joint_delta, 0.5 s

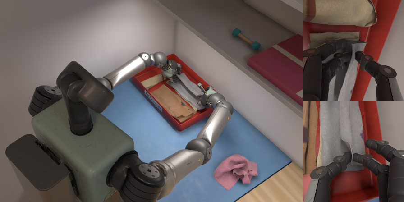R joints 58 0 -30 35 -45 -24 74, 807 45 69, 48 58 -66, 86 -20 46, 0, tips 0 -12 146, 23 30 147, 0 5 143, -23 30 147. L joints 53 15 -18 45 -34 -49 -142, 851 265 59, 61 -5 -79, 79 -7 61, 0, tips 0 11 145, 23 -19 146, 0 -6 144, -23 -19 147. Torso joints 730. Base. Camera -284 -606 1349, 50 47 -73, 69 -73 1

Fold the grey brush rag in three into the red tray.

R511488507476478470529500t500504498i500500500m500492496r500501501 L546484512424465467493501t500497499i500500500m500507497r500500500 B500500500
